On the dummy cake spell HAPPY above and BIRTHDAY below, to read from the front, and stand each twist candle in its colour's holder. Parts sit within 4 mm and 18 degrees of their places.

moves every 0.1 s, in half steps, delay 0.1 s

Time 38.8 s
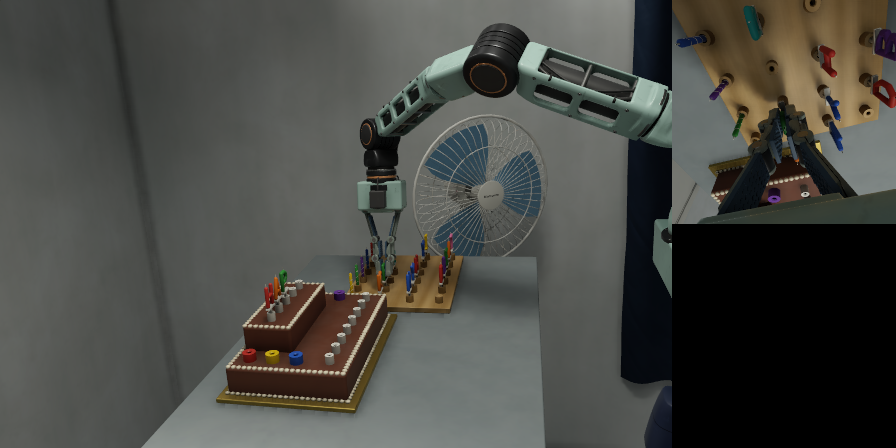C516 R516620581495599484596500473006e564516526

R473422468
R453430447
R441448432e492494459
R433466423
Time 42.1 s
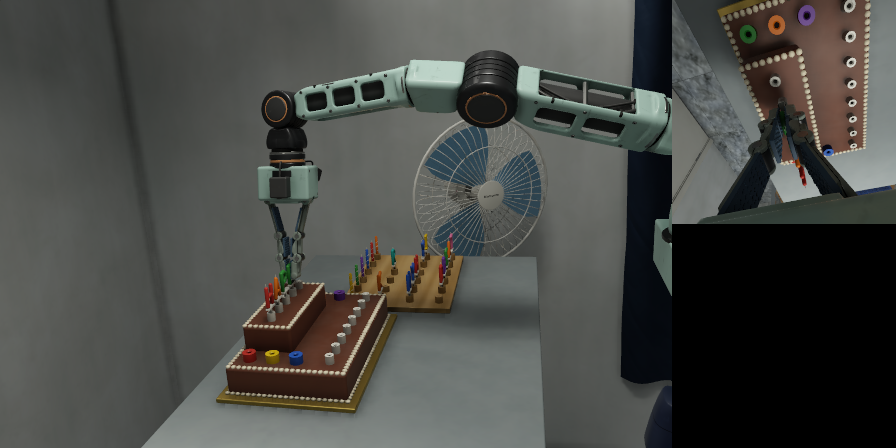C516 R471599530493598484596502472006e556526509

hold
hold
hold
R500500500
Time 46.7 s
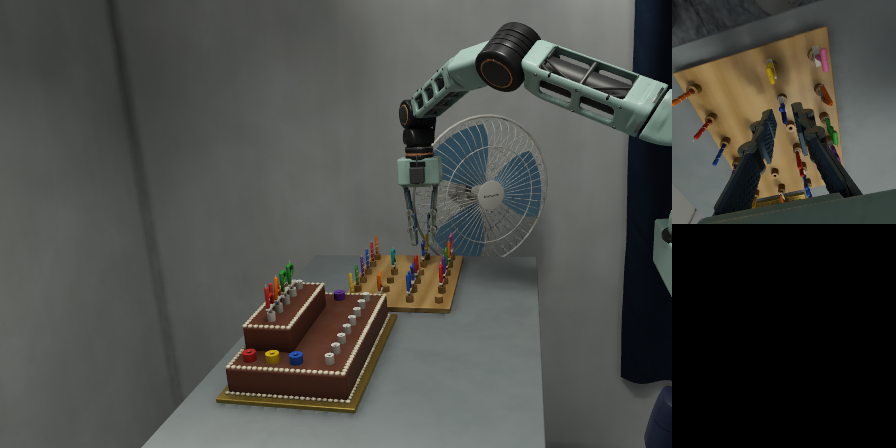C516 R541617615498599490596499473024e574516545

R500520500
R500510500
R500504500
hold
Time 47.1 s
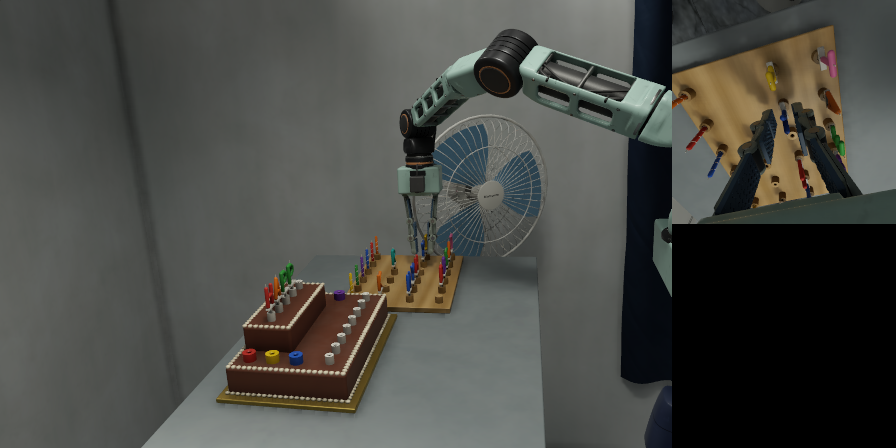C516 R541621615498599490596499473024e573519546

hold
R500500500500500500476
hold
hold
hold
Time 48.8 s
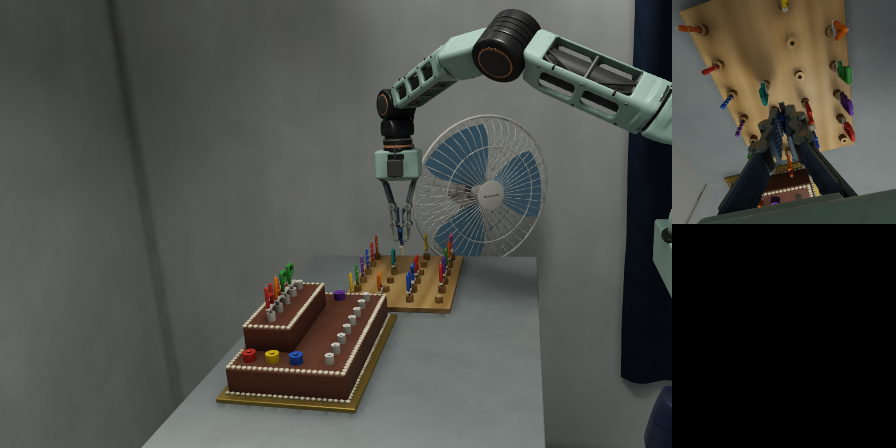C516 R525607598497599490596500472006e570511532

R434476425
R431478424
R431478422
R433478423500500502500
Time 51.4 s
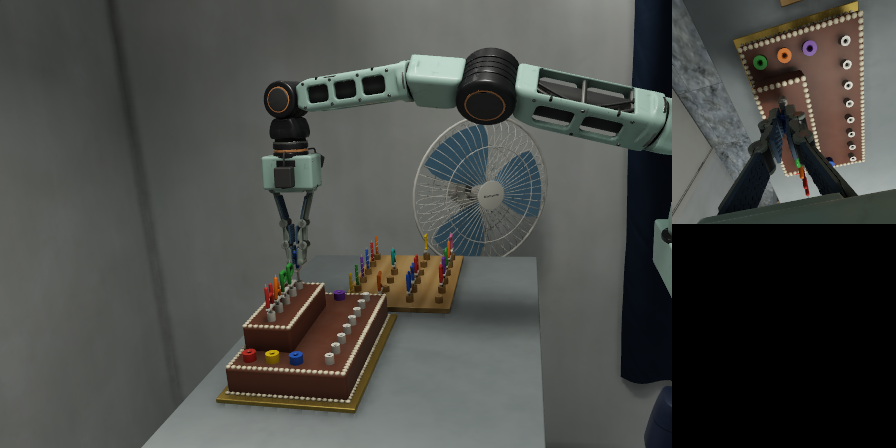C516 R473597539496599490596502472006e557525511

R500510500
R500512500
R500514500
R500514500
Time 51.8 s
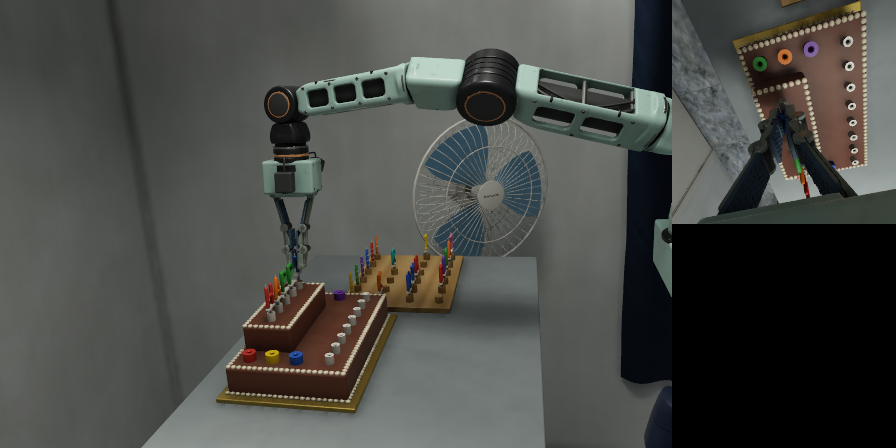C516 R473598539496599491596502472006e557526510

hold
hold
R500500500
hold
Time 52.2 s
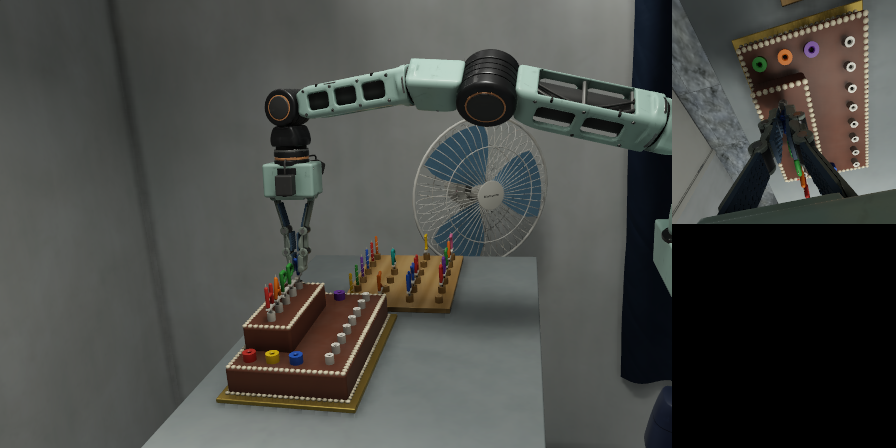C516 R473599539496599491596502472006e557526510

hold
hold
R500500500500500500518
hold
hold
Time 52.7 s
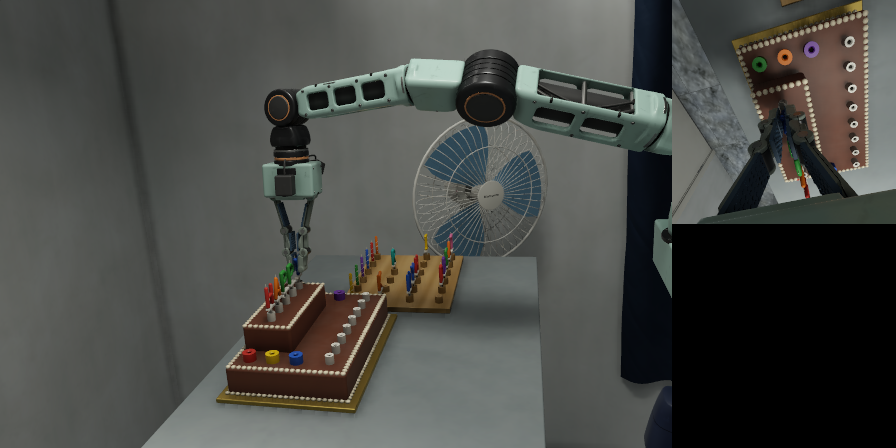C516 R473599539496600491596502472009e557526510

hold
R500492500
R500470500
R505446503
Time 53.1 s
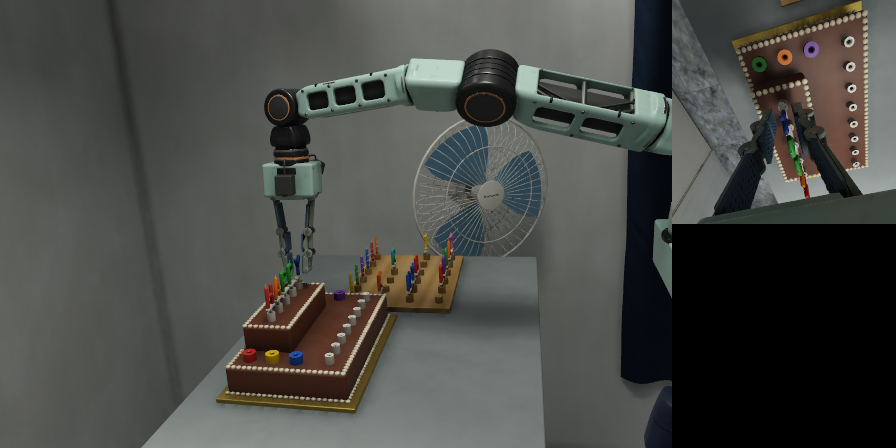C516 R473599539496600491596502473024e557526510

R518426511
R538428524
R563456539502500498500
R580490548504500497500
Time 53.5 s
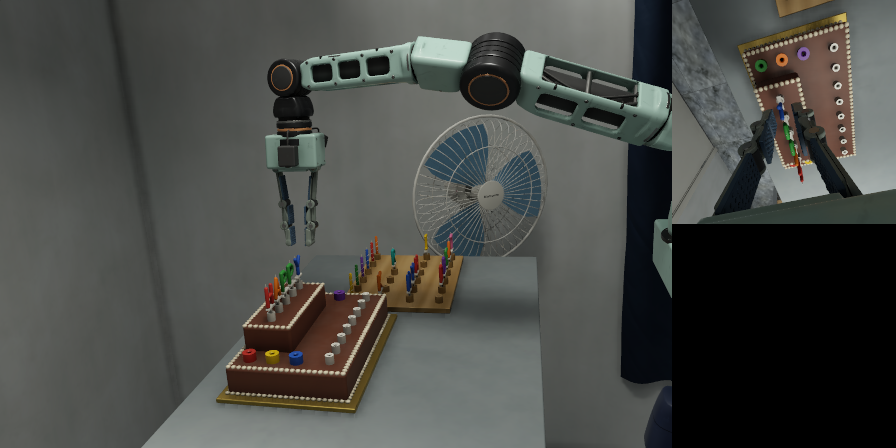C516 R479584543495600491596502472024e562513509

R585514551504500497500
R583526554504500497500
R581532552504500497500e522464488
R583534554504500497500
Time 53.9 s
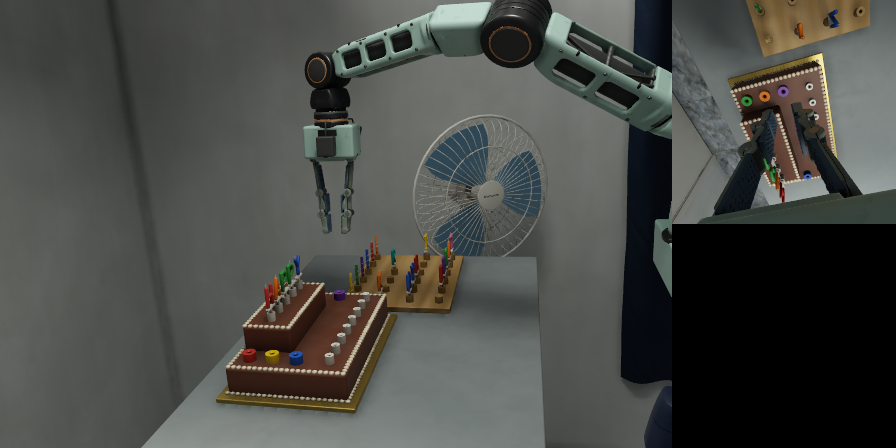C516 R495586552496600493596502472024e567503506

R583532552504500497500
R583534552504500497500
R583534552504500497500
R583534552504500497500
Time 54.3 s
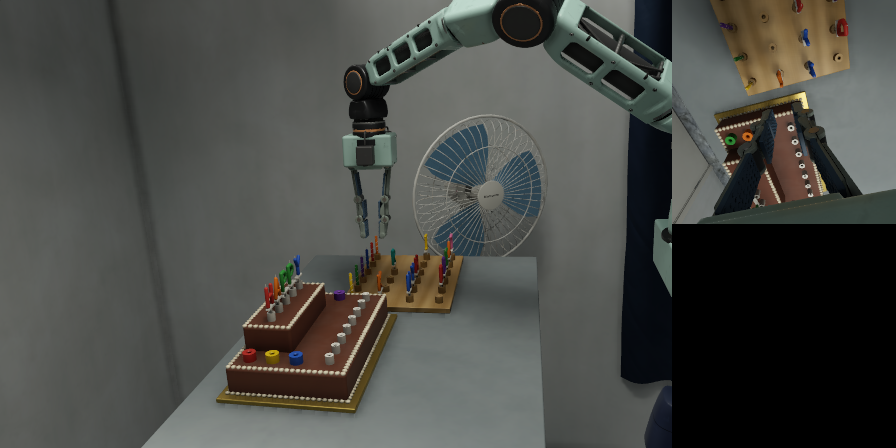C516 R515595565497600496596501473024e573495507

R583532552504500497500
R583532552504500497500
R581532550504500497500
R578534548504500497500
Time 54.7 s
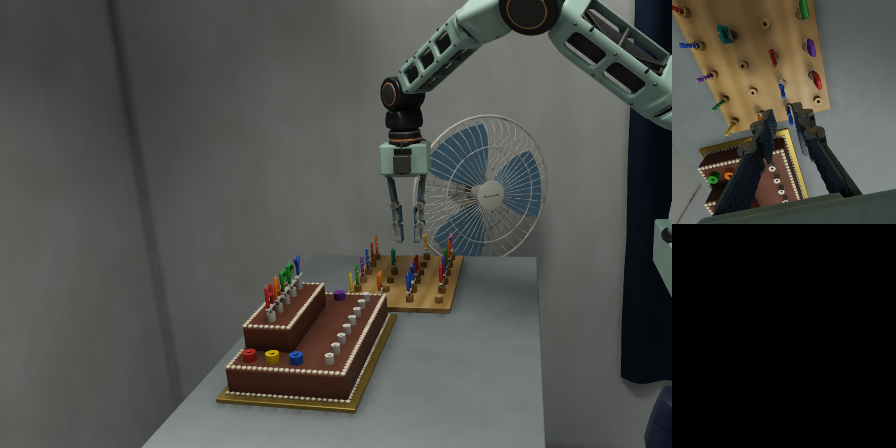C516 R531601575498600498596501473024e576493511

R565530542e503504520
R550528533502500498500e499508516
R532528521
R518522509
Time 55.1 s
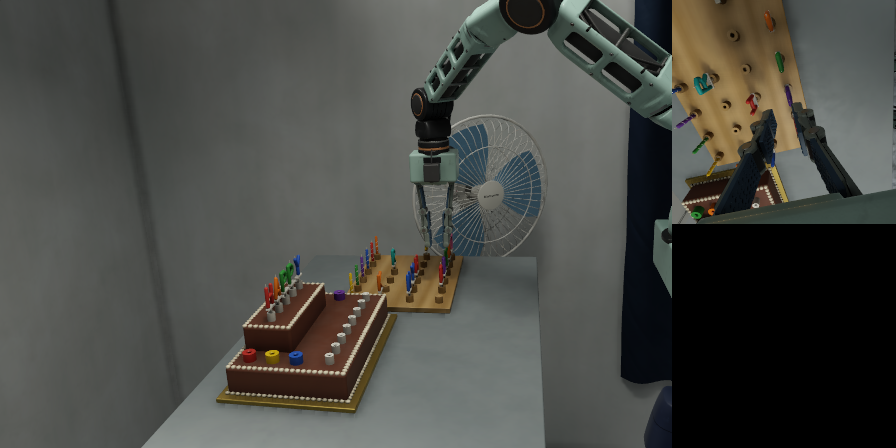C516 R546608584499600499596500473024e577493516

R509512503
R500502500502500500500
hold
hold
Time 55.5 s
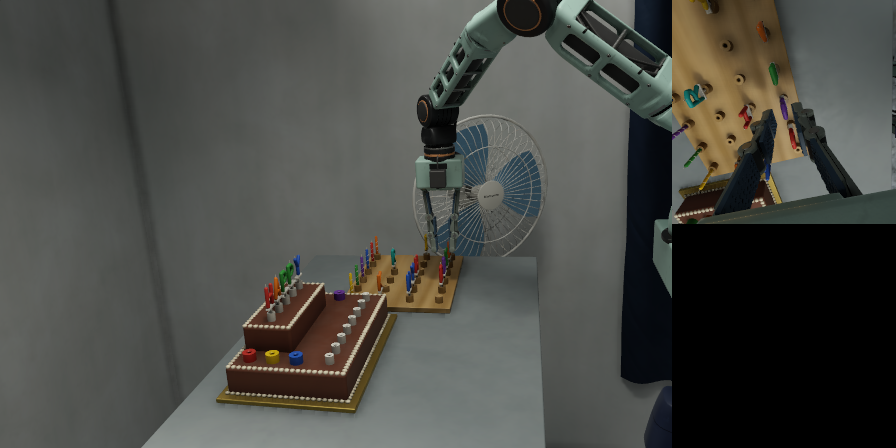C516 R548611586500600500596500473024e577494517

R500524500
R500548500
R500548500
R502534500
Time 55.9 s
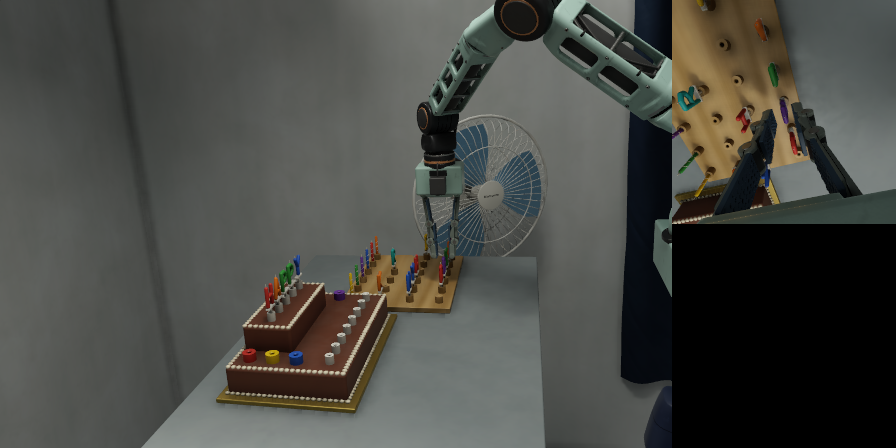C516 R548617586500600500596500473024e575497519

R502520500
R500510500
R500504500
hold
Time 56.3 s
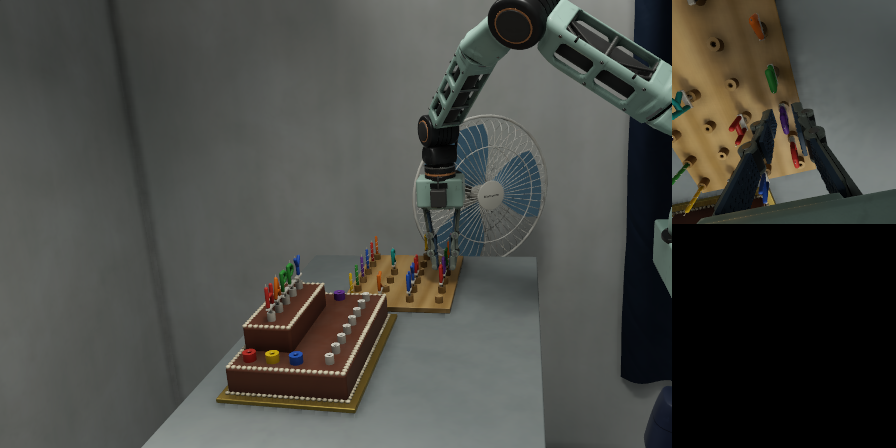C516 R548621586500600500596500473024e574498520

R500500500
R500500500500500500476
hold
R500500500
hold
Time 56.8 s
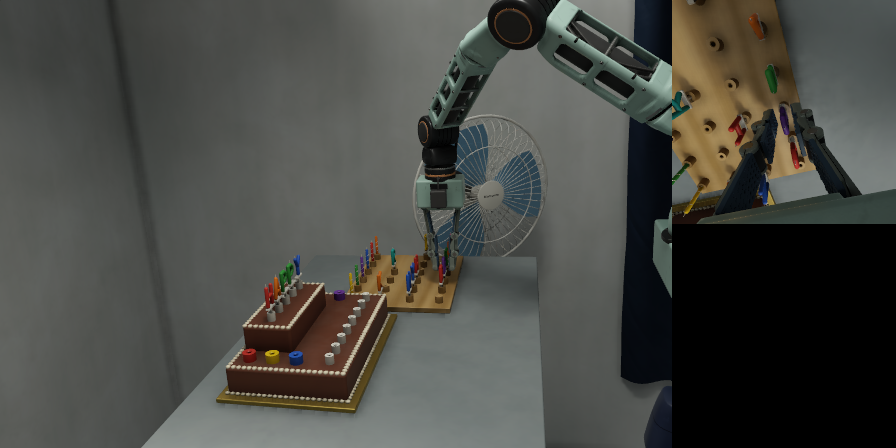C516 R548621586500600500596500473017e574498520

hold
hold
R500496500
R500480500
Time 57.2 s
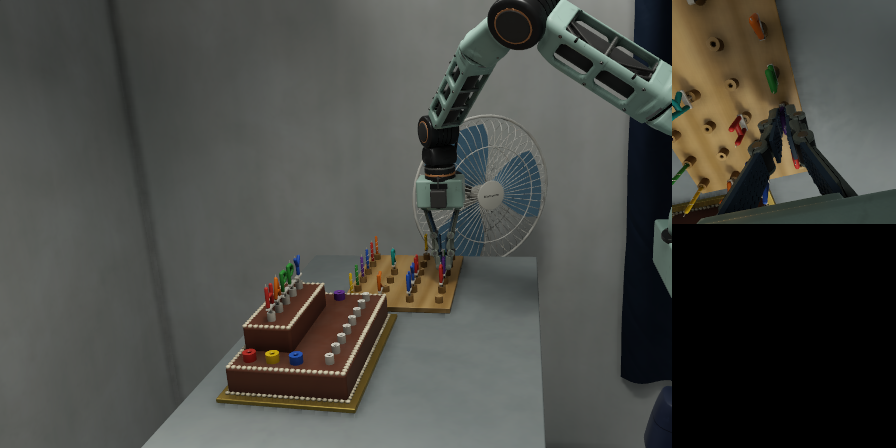C516 R548621586500600500596500473006e574498520

R500458498
R495432491
R486420478
R472428452
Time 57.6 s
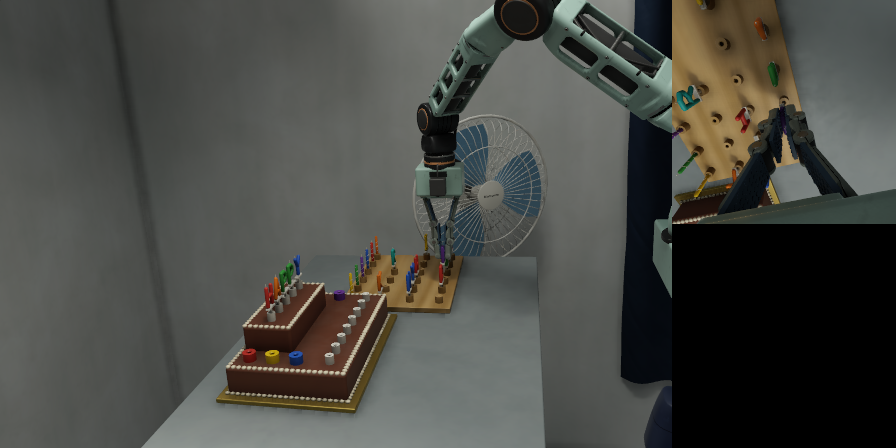C516 R547610584500600501596500473006e578492515

R459444430
R451466417e505486439
R445482409
R443492410
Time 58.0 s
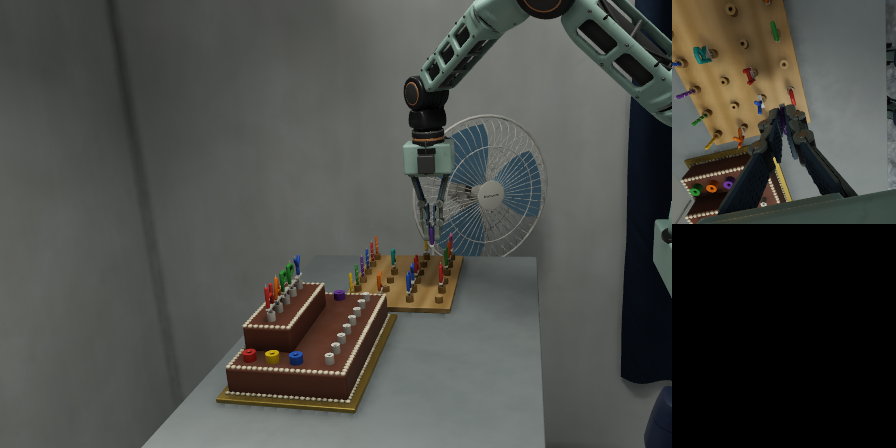C516 R538599569500600501596500473006e580487502

R446496411
R448498411
R445498409
R445498409
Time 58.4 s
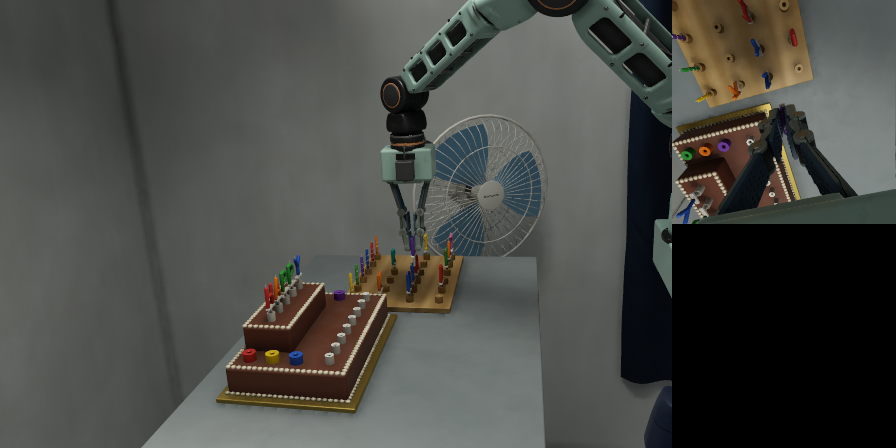C516 R527598551500600501596500473006e580487494

R445496407
R445496409e493516453
R445496409
R445498407
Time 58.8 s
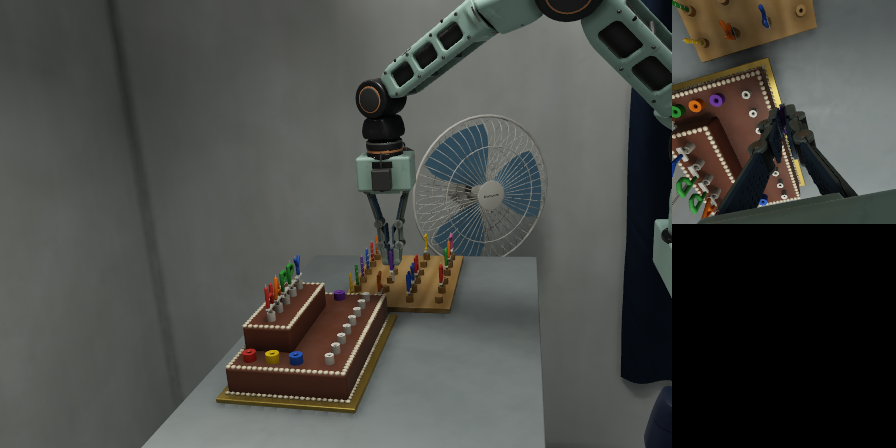C516 R515598532500600501596500473006e579490484

R445498409
R446498411
R445498409
R445496409
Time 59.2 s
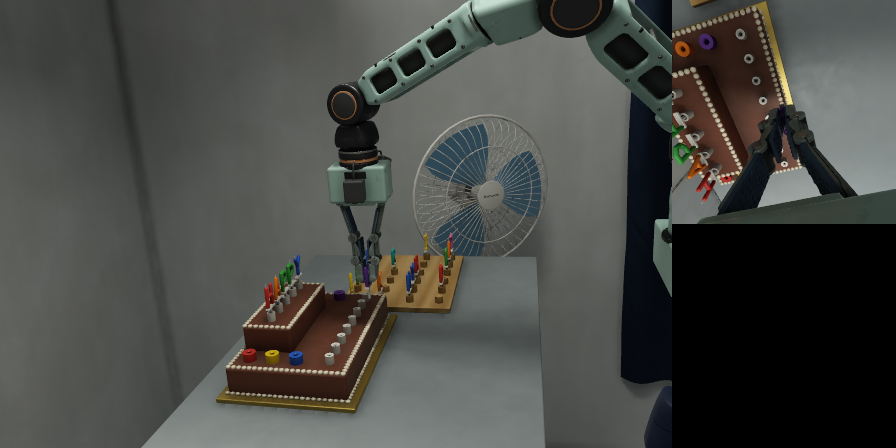C516 R503597512500600501596500473006e577495476

R447498409
R450506415
R454514426
R465526447e479542479
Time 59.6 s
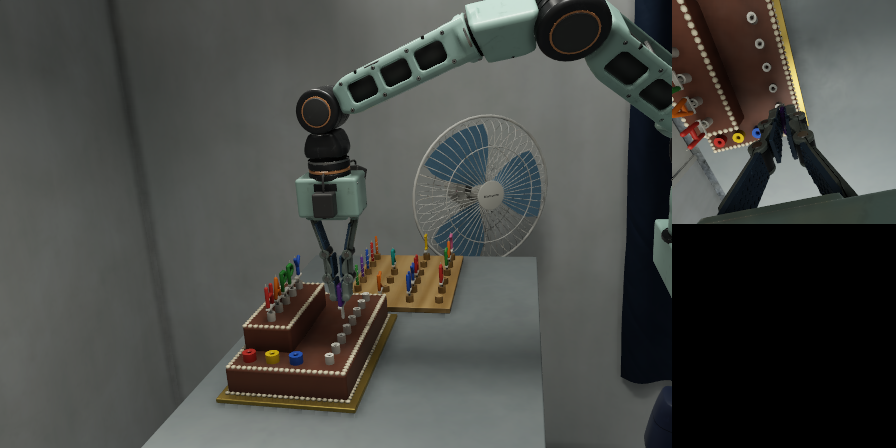C516 R492597492500600501596500473006e573502470

R478536465e483536482
R489536481e489522494
R497526494
R500514502
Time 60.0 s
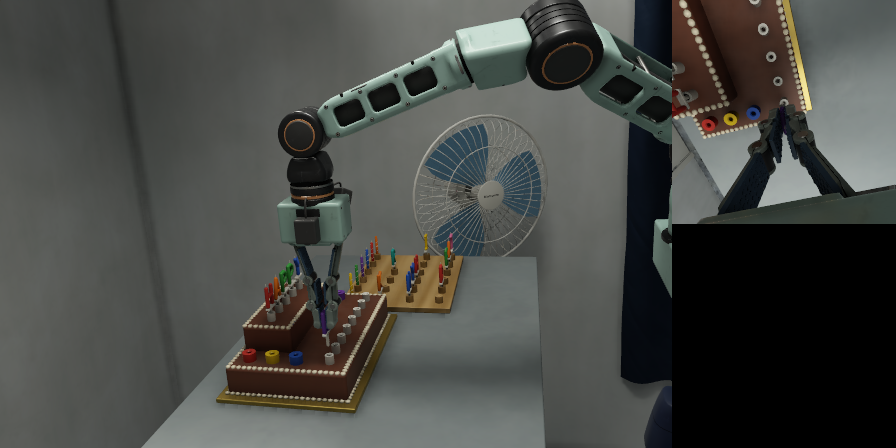C516 R486604483500600501596500473006e569510467

R500504500
hold
hold
hold
R502502502
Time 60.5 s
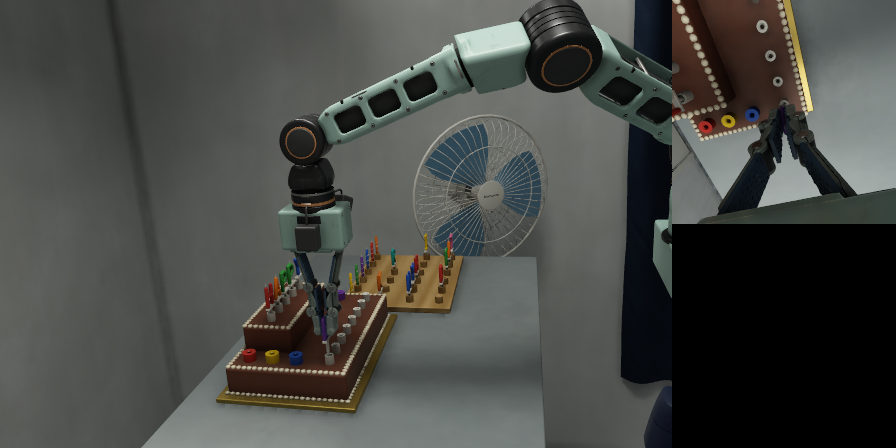C516 R486606483500600500596500473006e569510467

R502506502
R500508500
R500510500
R500512500500502500500
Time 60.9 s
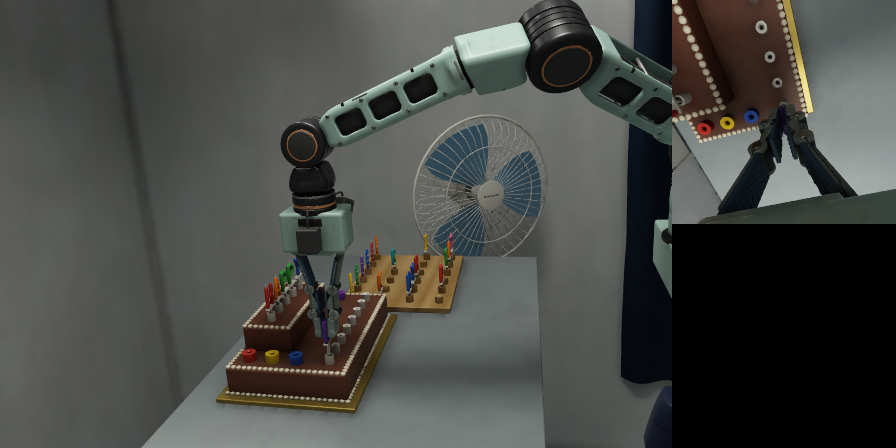C516 R486607484500600500596500473006e569511467

R500512500
R500510500
R500512500
R500514500
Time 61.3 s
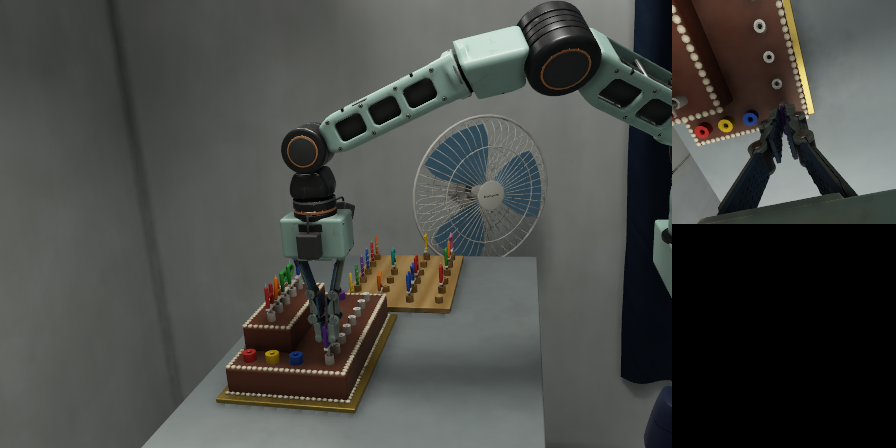C516 R486609484500600500596500472006e568512467

R500514500
R500510500
hold
R500506500
hold
R500500500
hold
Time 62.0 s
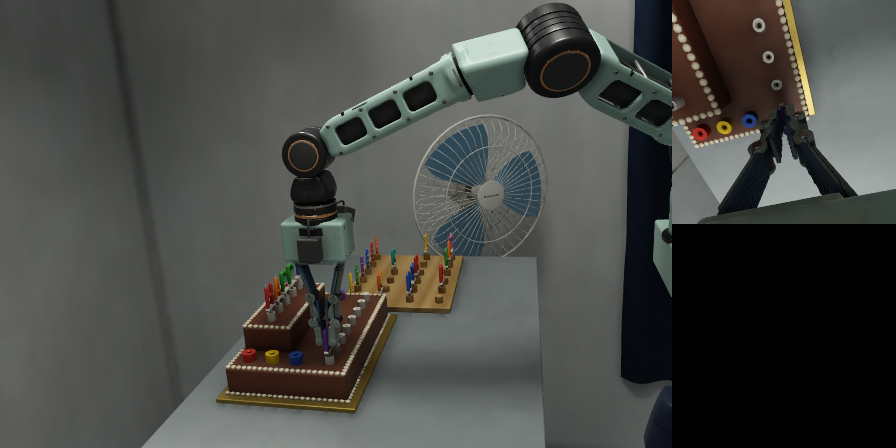C516 R486610484500600500596501472006e568512467

hold
hold
R500500500500500500518
hold
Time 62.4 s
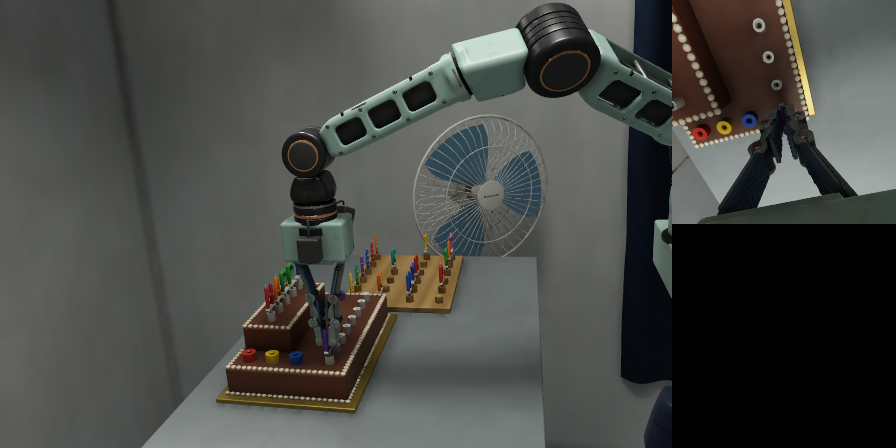C516 R486610484500600500596500472007e568512467

hold
hold
hold
R500480500
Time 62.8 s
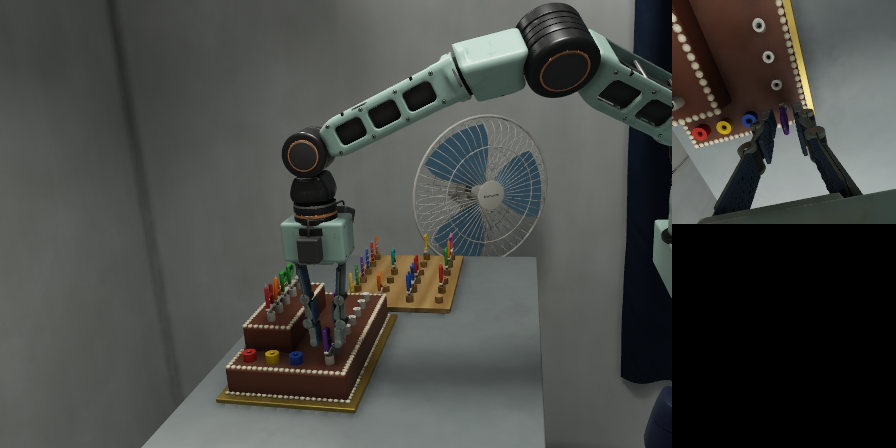C516 R486610484500600500596500472025e568512467

R500456500
R504430514
R513416530
R523428559
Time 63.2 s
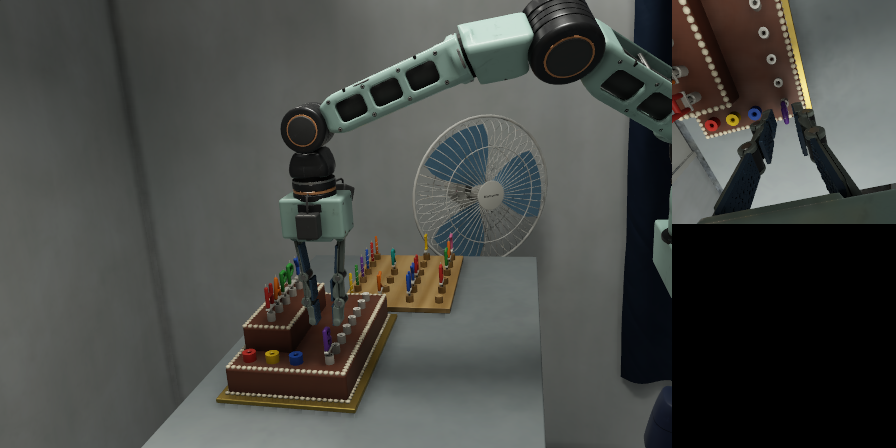C516 R487599485499600501596501472024e570508468

R533458582
R537486593
R538502597
R540510599e503484532
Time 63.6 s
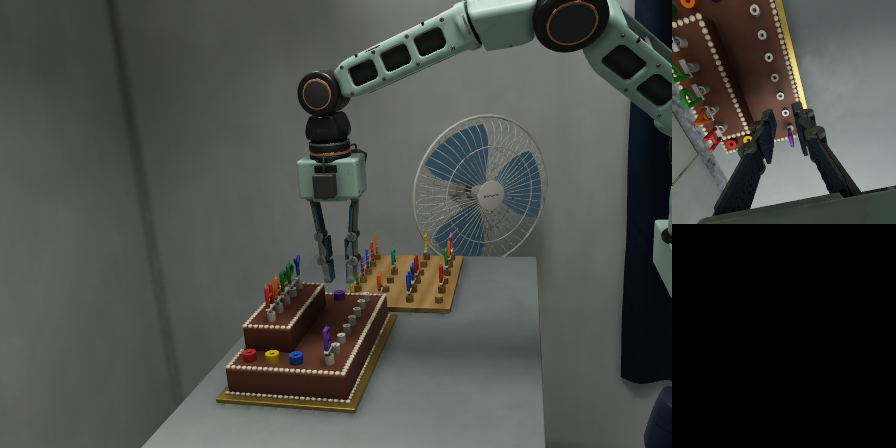C516 R494591503499600500596501472025e575498474

R540512599e499488533
R540512601e498490537
R538514599
R538514599
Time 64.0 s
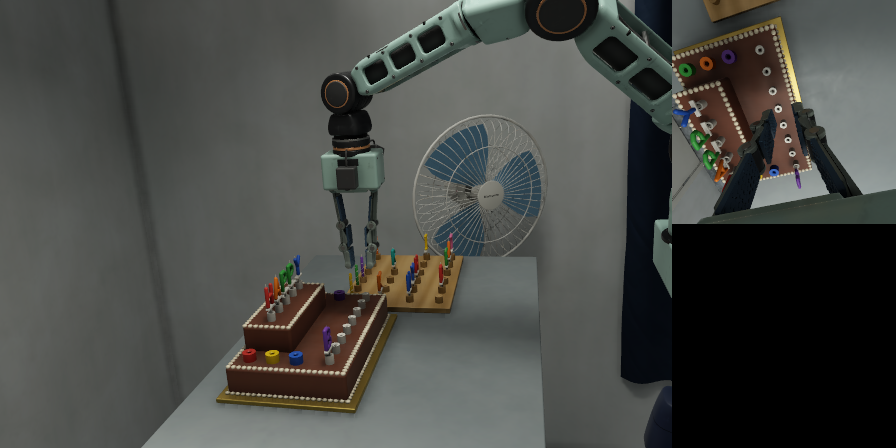C516 R503594525500600500596500472024e575495482

R540512599
R539512597
R540514599
R538514599
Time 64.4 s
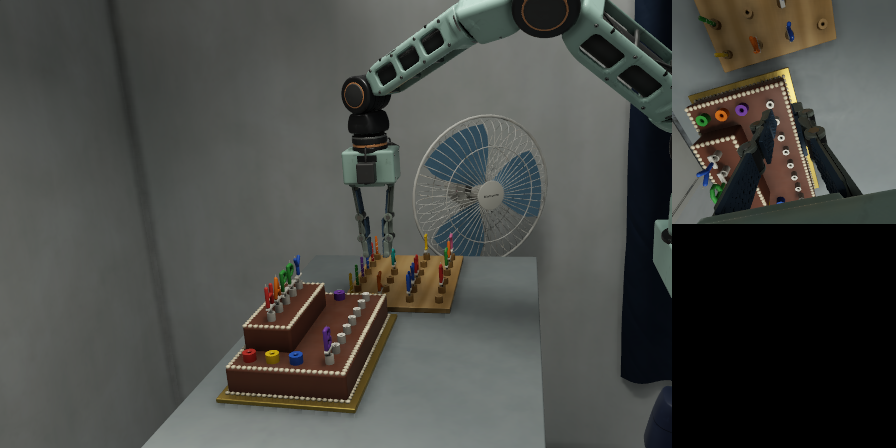C516 R513597550500600500596500472024e574494495

R537512597500498500500
R540512599e492512552
R540514599
R540514599502500500500
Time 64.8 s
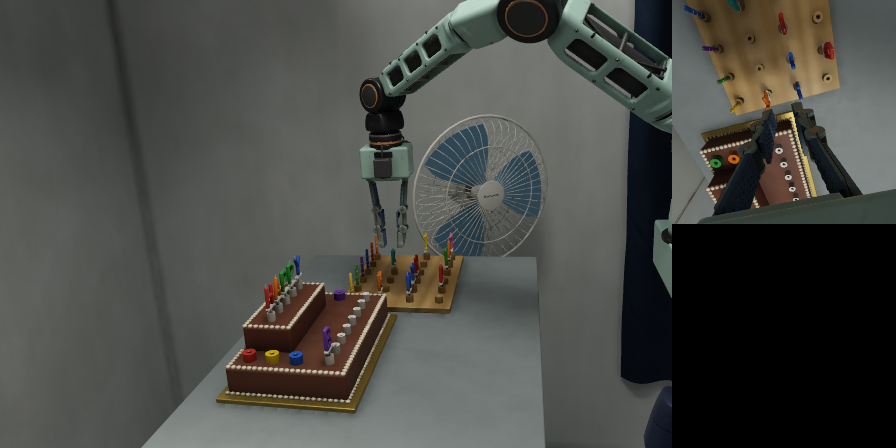C516 R521599568500600500596500473024e573496504

R538512601
R538512599
R539514597
R540514599
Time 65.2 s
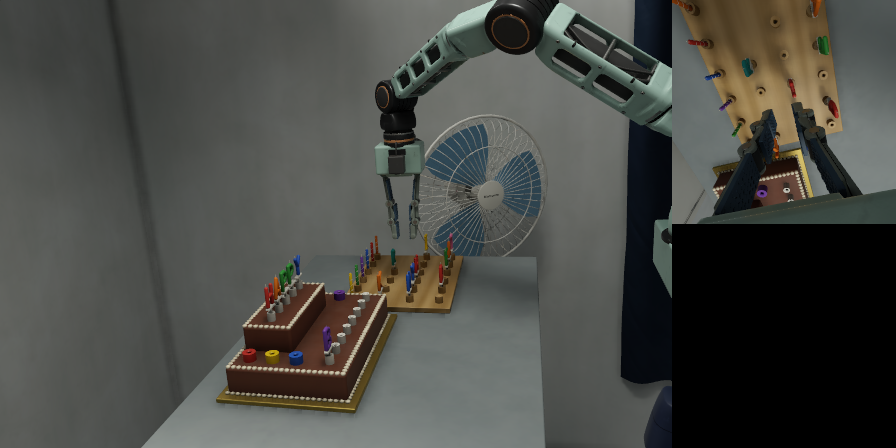C516 R530603593500600500596500473024e572501522

R540512599
R540514599
R540514599e509542567
R534514588
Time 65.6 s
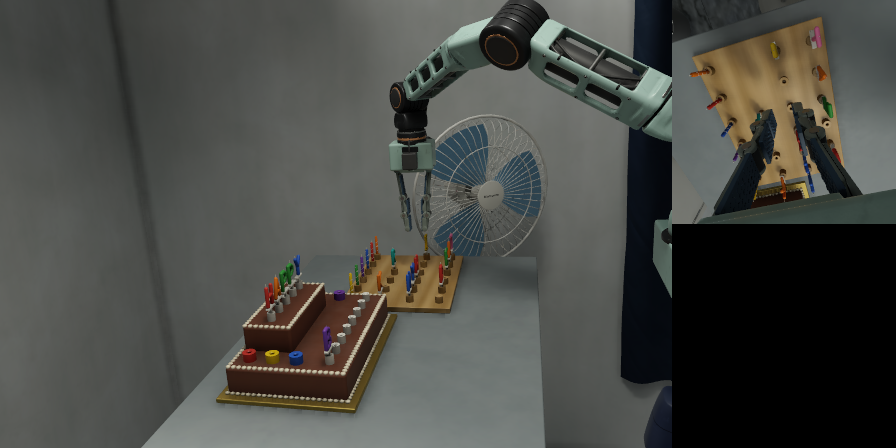C516 R539606614500600500596500473024e574509538

R530514576
R521518553
R513522532
R504516515
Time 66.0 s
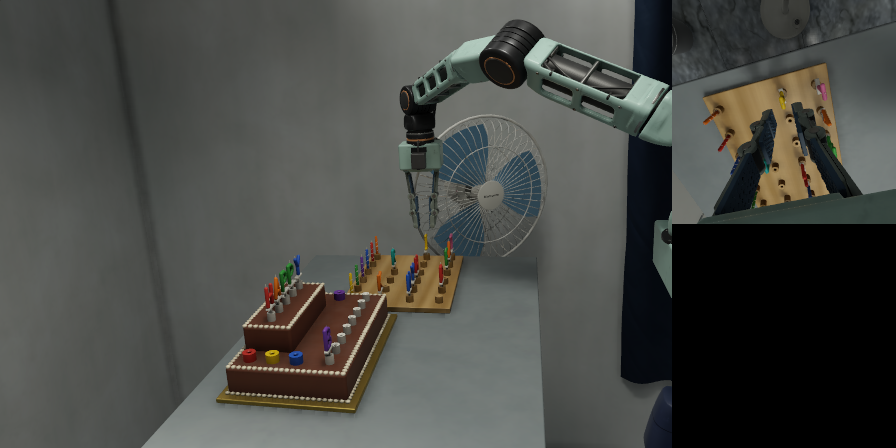C516 R544609626500600500596500473024e576515547

hold
hold
R500526500
R500550500
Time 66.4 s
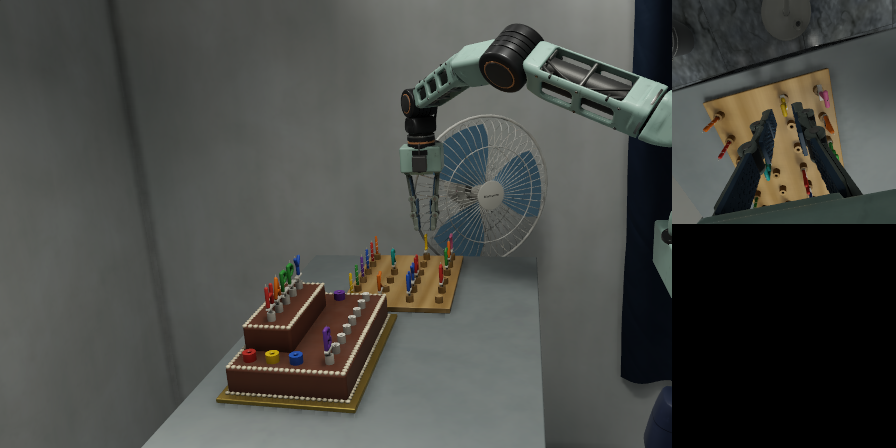C516 R544611627500600501596500473024e576517549

R500552500
R500534500
R502518500
R500510500
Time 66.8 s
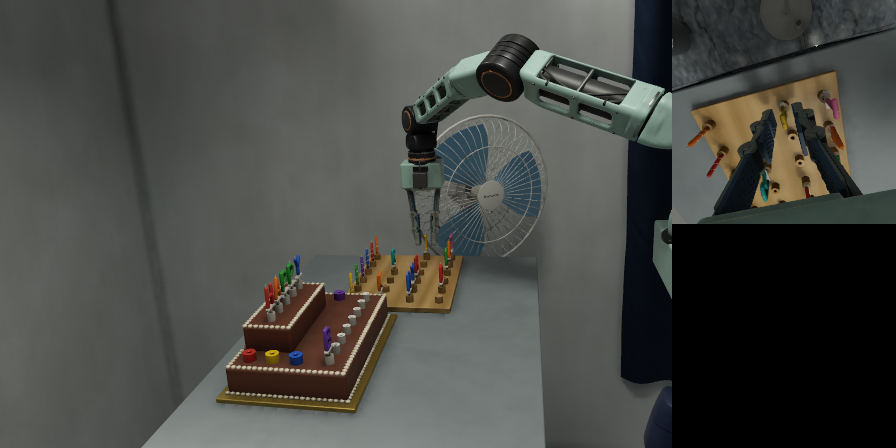C516 R544620627500600500596500473024e575521550

hold
hold
R500500500500500500476
hold
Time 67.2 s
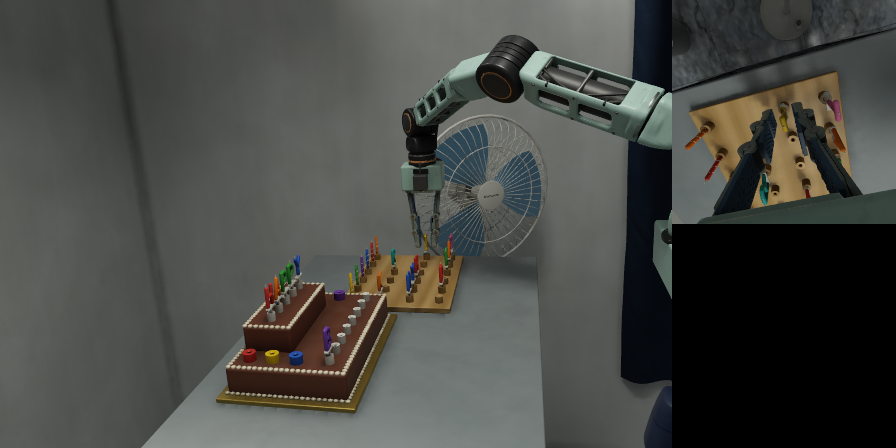C516 R544621627500600500596500473023e575522550

R500500500
hold
hold
hold
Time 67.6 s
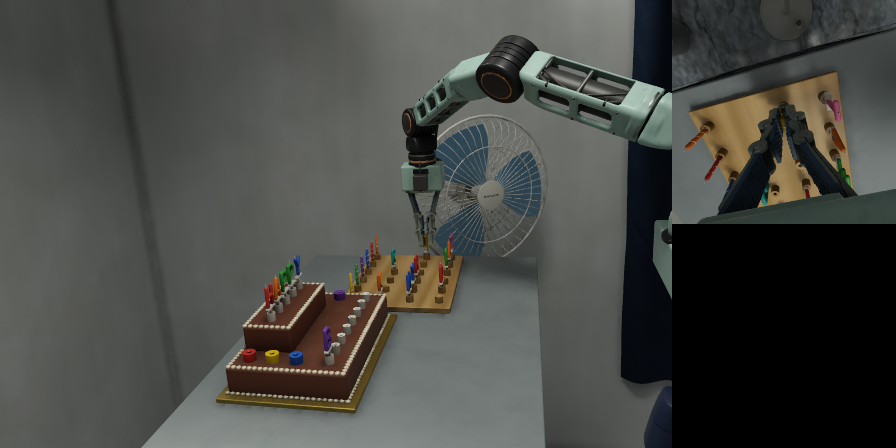C516 R544621627500600500596500473006e575522550

R500496500
R500478500
R499458496
R490440473
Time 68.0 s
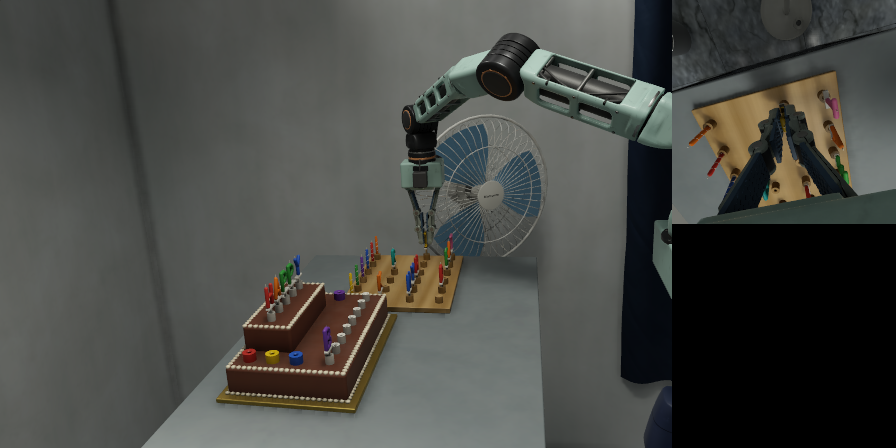C516 R544616627500600500596500473006e576519549

R479438447
R467454420
R461476405e480460424
R458490397e479466420
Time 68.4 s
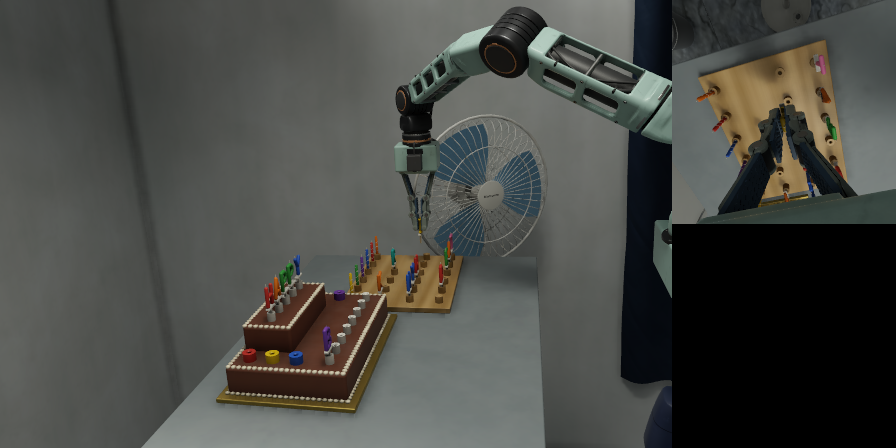C516 R539607614499600501596501473006e575510540

R460494399e485470428
R458494397
R460494397
R460496399
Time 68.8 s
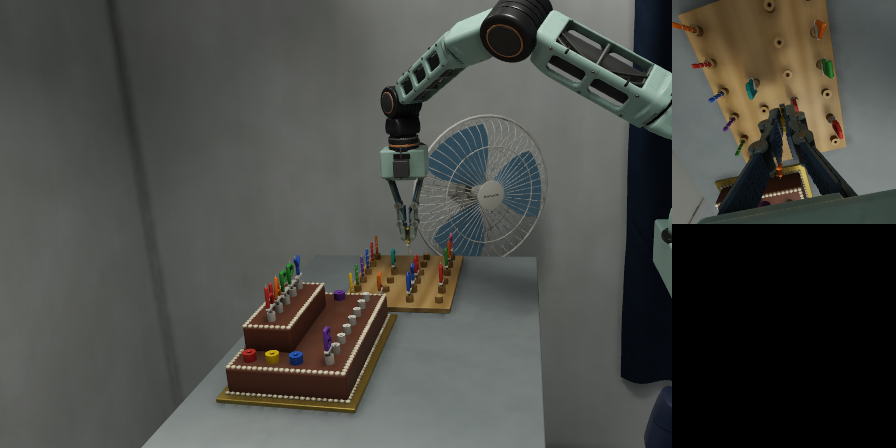C516 R528605589500600501596500473006e571501519

R460496397
R458494397
R458494397
R458496397e498496438
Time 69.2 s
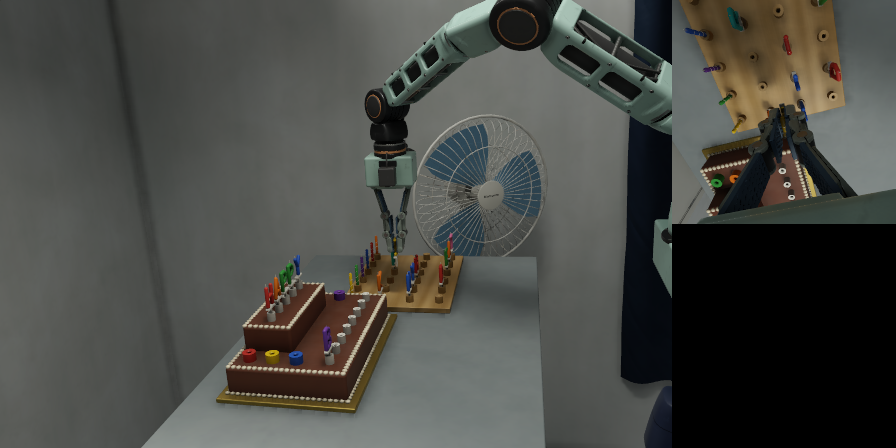C516 R521604569500600501596500473006e571498509

R458496397
R460496397
R460494397
R458494397
